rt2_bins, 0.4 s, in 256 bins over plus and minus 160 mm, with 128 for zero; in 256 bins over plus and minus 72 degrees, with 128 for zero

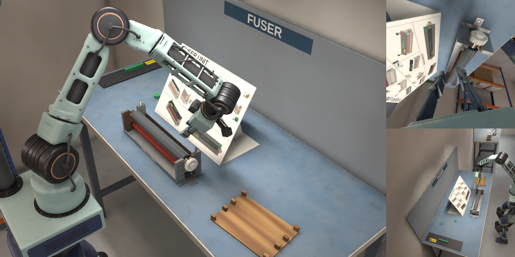R 481 36 165, 1 65 -76, -85 -40 -35, 34. Base. Camera -149 -879 1013, 46 65 -61, 81 -59 -2

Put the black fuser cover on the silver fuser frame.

0 141 173 139 108 116 147 191 128 128 128
